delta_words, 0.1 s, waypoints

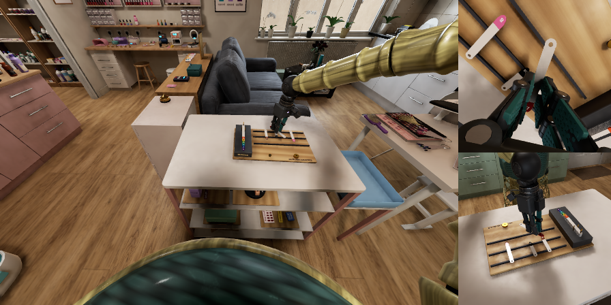R 255 486 680, -5 99 10, -87 0 -50, 13. Camera 578, 0 70 71, 100 0 0

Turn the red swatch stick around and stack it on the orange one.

R left 48 up 16 away 1 ccw 38 tipleft 1 close 6
